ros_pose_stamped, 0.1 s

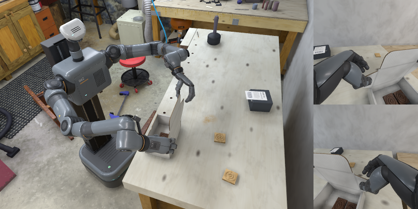R 754 -98 198, -22 64 -74, 95 31 -1, 25, tips 17 26 123, 25 68 125, 6 68 125, -14 66 121. L 666 163 200, 21 -63 -75, -95 -32 1, 25, tips 17 -27 124, 25 -68 125, 6 -69 125, -14 -66 121. Base. Camera 1124 -549 984, -48 53 -70, 78 62 -6
right_pose: {position: {x: 0.7541, y: -0.0980, z: 0.1978}, orientation: {x: -0.550, y: -0.753, z: -0.207, w: 0.296}}
right_gripper: {position: 0.0253}
right_thumb: {thumb_x: 0.0169, thumb_y: 0.0261, thumb_z: 0.1234}
right_index: {index_x: 0.0254, index_y: 0.0675, index_z: 0.1250}
right_middle: {middle_x: 0.0056, middle_y: 0.0684, middle_z: 0.1246}
right_ring: {ring_x: -0.0142, ring_y: 0.0656, ring_z: 0.1213}
left_pose: {position: {x: 0.6664, y: 0.1629, z: 0.1998}, orientation: {x: 0.761, y: -0.542, z: 0.286, w: 0.212}}
left_gripper: {position: 0.0246}
left_thumb: {thumb_x: 0.0166, thumb_y: -0.0270, thumb_z: 0.1236}
left_index: {index_x: 0.0254, index_y: -0.0676, index_z: 0.1246}
left_middle: {middle_x: 0.0056, middle_y: -0.0686, middle_z: 0.1246}
left_ring: {ring_x: -0.0143, ring_y: -0.0658, ring_z: 0.1211}
base: {forward: 0.0000, left: 0.0000, turn_left: 0.000}

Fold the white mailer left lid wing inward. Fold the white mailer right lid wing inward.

right_pose: {position: {x: 0.7494, y: -0.0862, z: 0.1855}, orientation: {x: -0.549, y: -0.753, z: -0.207, w: 0.297}}
right_gripper: {position: 0.0162}
right_thumb: {thumb_x: 0.0169, thumb_y: 0.0291, thumb_z: 0.1234}
right_index: {index_x: 0.0252, index_y: 0.0616, index_z: 0.1250}
right_middle: {middle_x: 0.0056, middle_y: 0.0634, middle_z: 0.1246}
right_ring: {ring_x: -0.0142, ring_y: 0.0621, ring_z: 0.1213}
left_pose: {position: {x: 0.6698, y: 0.1519, z: 0.1857}, orientation: {x: 0.760, y: -0.541, z: 0.291, w: 0.215}}
left_gripper: {position: 0.0162}
left_thumb: {thumb_x: 0.0166, thumb_y: -0.0312, thumb_z: 0.1237}
left_index: {index_x: 0.0254, index_y: -0.0636, index_z: 0.1246}
left_middle: {middle_x: 0.0056, middle_y: -0.0656, middle_z: 0.1246}
left_ring: {ring_x: -0.0142, ring_y: -0.0620, ring_z: 0.1211}
base: {forward: 0.0001, left: 0.0000, turn_left: 0.000}
